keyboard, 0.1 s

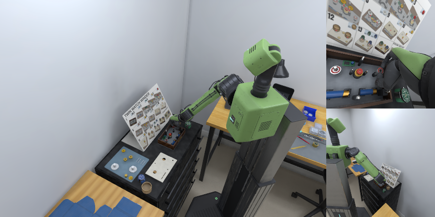R 101 1218 1192, 0 100 -2, -59 2 81, 8, tips 18 31 106, 18 63 108, 6 45 63, -10 42 56. Base. Camera 2147, 1 66 76, 100 -2 0

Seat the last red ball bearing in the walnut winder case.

> x8 thumb -1 0 0 middle 0 0 -1 ring 0 2 -1
